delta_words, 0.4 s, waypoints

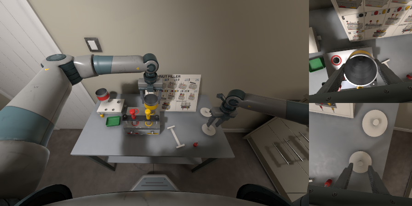R 395 624 352, -1 100 0, 100 1 -1, 48. L -22 492 446, -1 100 1, 100 1 -1, 90. Base. Head 0 49. Camera 704, 0 75 66, 100 0 0

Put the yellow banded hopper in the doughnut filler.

R away 1 tipaway 0 L down 2 away 1 tipaway 0 close 9 B500499500 E499500
